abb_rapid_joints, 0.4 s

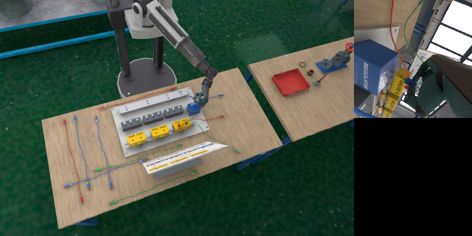R joints -27 73 147 102 65 -159, 722 117 941, 16 -93 -34, 98 18 -4, 0, tips 19 36 105, 19 58 104, 7 33 72, -8 29 65, -17 31 58. Torso joints 708. Base. Camera 1344 -370 2276, -38 23 -90, 35 93 9
MoveAbsJ [-27.4,73.3,147.1,101.8,65.4,-158.6], vmax, fine, tool0;
g_MoveTo 0.0;
Set_thumb [18.9,35.9,104.6];
Set_index [18.8,58.4,104.4];
Set_middle [7.1,32.7,71.8];
Set_ring [-8.2,29.1,65.0];
Set_little [-17.4,31.1,57.7];
Set_torso [708.3];
Set_base [0.0,0.0,0.0];

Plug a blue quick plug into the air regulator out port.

MoveAbsJ [-27.3,73.1,149.1,102.3,65.3,-159.1], vmax, fine, tool0;
Set_thumb [19.0,40.9,100.7];
Set_index [20.0,53.9,102.4];
Set_middle [7.1,32.8,72.0];
Set_ring [-8.7,29.1,63.8];
Set_little [-16.2,31.4,58.8];
Set_base [-0.2,0.0,0.0];
